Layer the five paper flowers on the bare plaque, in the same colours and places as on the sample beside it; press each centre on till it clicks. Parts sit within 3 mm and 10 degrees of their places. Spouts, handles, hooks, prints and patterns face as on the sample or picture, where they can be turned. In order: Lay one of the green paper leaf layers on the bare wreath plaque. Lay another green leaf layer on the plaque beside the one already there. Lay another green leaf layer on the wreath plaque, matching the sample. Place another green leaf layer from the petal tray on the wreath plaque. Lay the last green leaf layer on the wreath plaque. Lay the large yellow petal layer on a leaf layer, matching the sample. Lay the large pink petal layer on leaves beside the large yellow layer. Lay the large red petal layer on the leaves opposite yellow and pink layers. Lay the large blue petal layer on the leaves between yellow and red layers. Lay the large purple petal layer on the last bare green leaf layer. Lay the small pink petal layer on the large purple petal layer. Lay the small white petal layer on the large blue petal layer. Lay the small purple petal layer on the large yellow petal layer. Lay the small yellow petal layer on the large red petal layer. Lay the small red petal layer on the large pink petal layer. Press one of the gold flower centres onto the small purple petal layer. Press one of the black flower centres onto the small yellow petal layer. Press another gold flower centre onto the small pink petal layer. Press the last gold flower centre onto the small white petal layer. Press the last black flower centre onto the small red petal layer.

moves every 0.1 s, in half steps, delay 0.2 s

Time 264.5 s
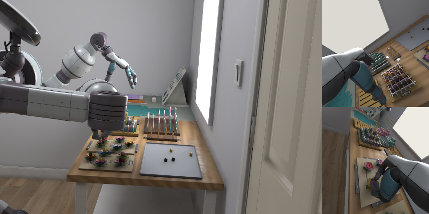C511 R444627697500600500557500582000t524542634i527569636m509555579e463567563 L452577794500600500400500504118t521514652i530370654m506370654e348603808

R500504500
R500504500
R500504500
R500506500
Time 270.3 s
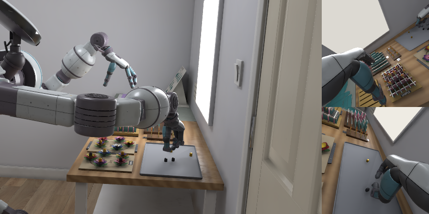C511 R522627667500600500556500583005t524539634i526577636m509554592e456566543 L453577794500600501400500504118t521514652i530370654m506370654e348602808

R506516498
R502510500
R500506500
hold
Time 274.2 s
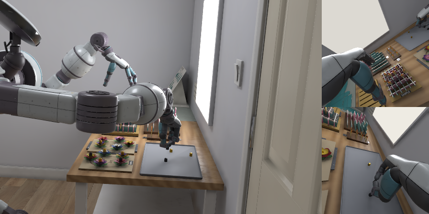C511 R515624673500600500559500580000t525544633i527570636m509555579e457564545 L452577794500600501400500504118t521514652i530370654m506370654e348603808

R420498565500510500500e513496543
R420500567500508500500e515496549
R420502567500508500500e515498553
R418502567500510502500e516498561
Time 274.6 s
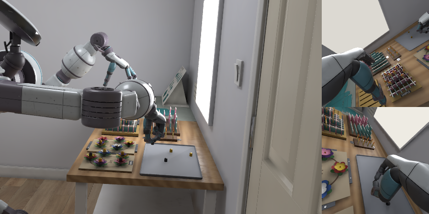C511 R499623686500600500565500576000t525544633i527570636m509555579e460562553 L452577794500600501400500504118t521514652i530370654m506370654e348602808

R424500561500510500500
R433504554500508500500
R449504543500506500500
R464510528
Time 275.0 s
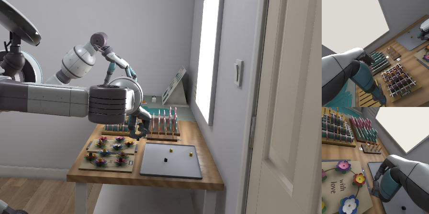C511 R483624699500600500570500571000t525544633i527570636m509555579e463562564 L452577794500600501400500504118t521514652i530370654m506370654e348603808

R479510515500502500500
R492512505
R498508504
R500506502
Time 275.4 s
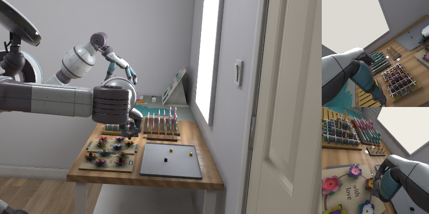C511 R475625706500600500572500569000t525544633i527570636m509555579e464564572 L452577794500600501400500504118t521514652i530370654m506370654e348603808

R500502500
hold
hold
hold
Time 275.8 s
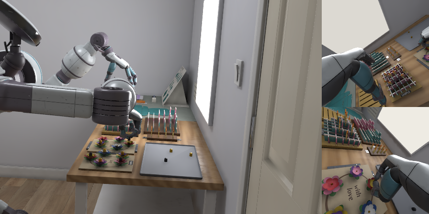C511 R475626706500600500572500569000t525544633i527570636m509555579e464564572 L452577794500600500400500504118t521514652i530370654m506370654e348603808

R500502500e500492502
hold
R500504498
R500506498
hold
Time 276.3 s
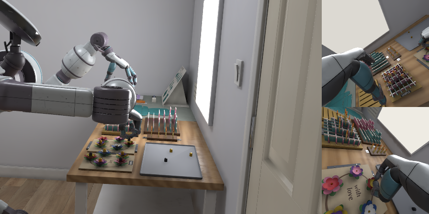C511 R475627706500600500572500569000t525544633i527570636m509555579e464563572 L452577794500600500400500504118t521514652i530370654m506370654e348603808

R502502500
R500504500
hold
R500504500
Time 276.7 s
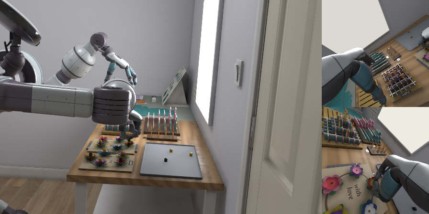C511 R475627706500600500572500569000t525544633i527570636m509555579e464564572 L453577794500600500400500504118t521514652i530370654m506370654e348603808

R500504500
R500506500
hold
hold
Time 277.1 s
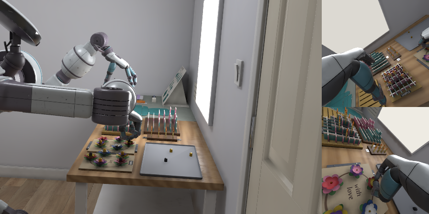C511 R475628706500600500572500569000t525544633i527570636m509555579e464565572 L452577794500600500400500504118t521514652i530370654m506370654e348603808

hold
R500500500t500508496i502491495m500501500
R500504500t500510496i502490495
R500506500
R500508500
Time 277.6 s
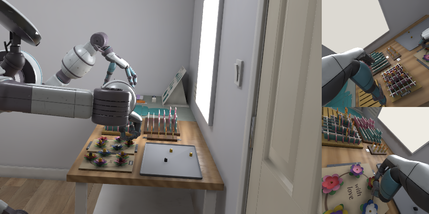C511 R475629706500600500572500569000t524544633i527570636m509555579e464565572 L452577794500600500400500504118t521514652i530370654m506370654e348603808

R500512500
R500516500
R500518500
R500520500
